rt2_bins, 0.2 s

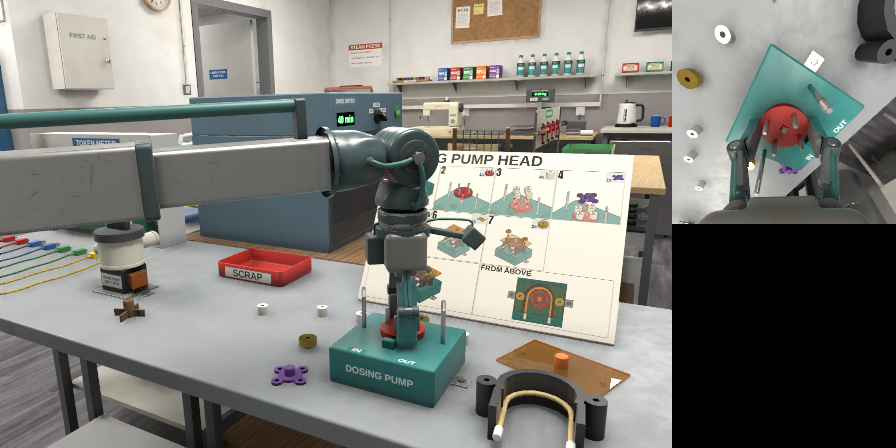R 544 629 945, 0 0 -100, 59 -80 0, 58. Base. Camera 838 27 1241, -54 81 -23, 84 54 -3

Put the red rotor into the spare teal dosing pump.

0 128 128 127 128 128 128 128 128 128 128
